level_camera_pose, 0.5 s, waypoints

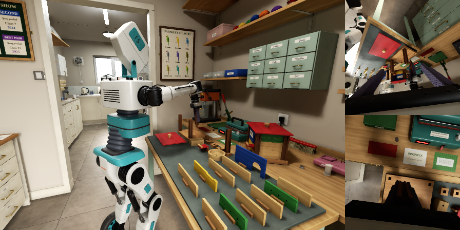R 221 319 1341, 15 99 5, 34 0 -94, 26. L -131 146 1418, 66 68 -30, 42 0 91, 128. Base. Camera 1240, 0 20 98, 100 0 0
R555580585515599505534500406026 L467536605566568470542500591128 B500500500

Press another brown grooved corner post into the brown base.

R551587600516599506535500406000 L467536605566568469542500591128
